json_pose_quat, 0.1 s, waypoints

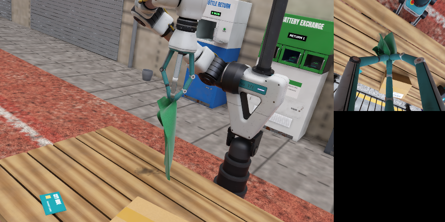R 502 -98 301, 0 0 -100, 1 100 0, 1, tips 0 -8 198, 6 3 200, -6 3 200. Base. Camera 1228 371 589, -78 -52 -36, -60 78 17
{"arm": {"position": [0.502, -0.098, 0.301], "rotation": [0.001, 0.004, 1.000, -0.001], "gripper": 0.001, "thumb": [0.000, -0.008, 0.198], "index": [0.006, 0.003, 0.200], "middle": [-0.006, 0.003, 0.200]}, "base": [0.000, 0.000, 0.000]}

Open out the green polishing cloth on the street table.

{"arm": {"rotation": [0.000, 0.000, 1.000, 0.000], "gripper": 0.010, "thumb": [0.000, 0.005, 0.194], "index": [-0.013, -0.007, 0.191], "middle": [0.014, -0.007, 0.191]}}
